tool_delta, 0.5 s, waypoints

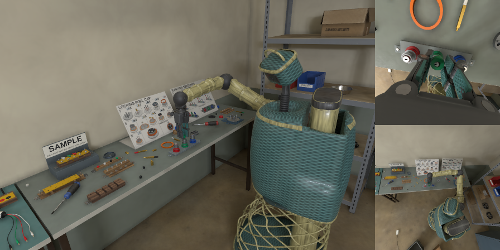R -65 643 1384, 0 100 -1, 76 0 66, 29. Base. Camera 735, -2 39 92, 100 6 0

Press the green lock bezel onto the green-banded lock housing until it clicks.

R489499505500501501490 B500500500
